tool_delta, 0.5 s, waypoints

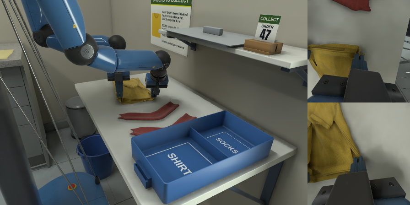R 5 409 935, -12 86 49, 98 4 17, 3. L -151 394 891, -1 100 1, -99 0 -15, 3. Base. Camera 1257, 1 44 90, 100 -1 0

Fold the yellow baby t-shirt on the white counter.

R500500500500500500498 L502488510500500500499 B500500500
